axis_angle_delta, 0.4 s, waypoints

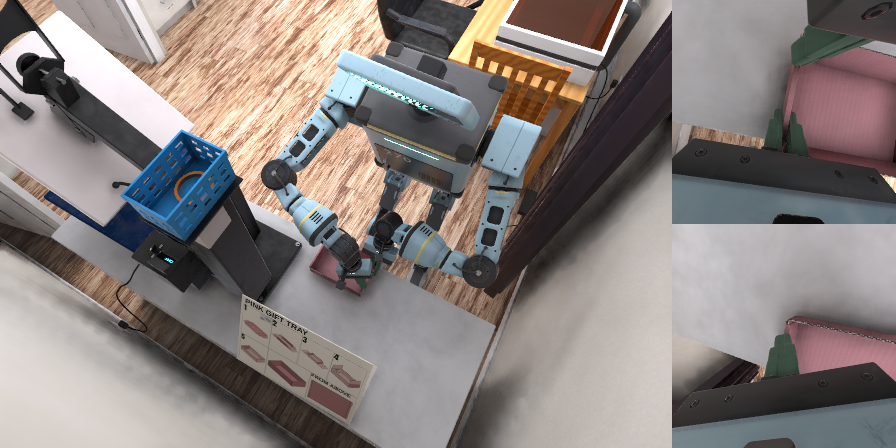R 457 6 824, 6 34 -94, 34 -89 -30, 0. L 384 8 790, 47 -2 -88, 0 -100 2, 6. Base. Camera 882 226 2178, -38 -27 -88, -49 87 -6

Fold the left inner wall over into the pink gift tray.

right position: 0.0 -0.1 -1.6; rotation: -0.98 -0.02 -0.19 0.8; gripper: 0.0
left position: -0.1 0.1 -0.4; rotation: 0.45 0.88 -0.11 0.6; gripper: 0.6
base: 0.0 0.0 0.0
